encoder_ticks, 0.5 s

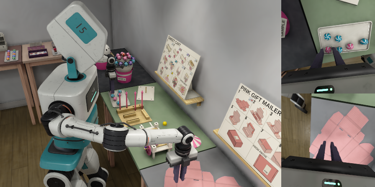R joints 103 27 -121 66 -68 72 -84, 583 -224 108, 0 0 -100, 89 45 0, 20. L joints 92 132 -108 102 85 -74 -6, 98 641 41, 0 0 -100, 39 -92 0, 39. Torso joints 373. Base. Camera 481 -1050 1054, -8 85 -52, 99 10 1
3215,2353,674,2797,1269,2871,1089,20,3099,3553,815,3210,3012,1205,1975,39,373,0,0,2048

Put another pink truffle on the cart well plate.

3215,2353,674,2797,1269,2871,1089,20,3105,3546,785,3199,3006,1230,1975,36,373,0,0,2048
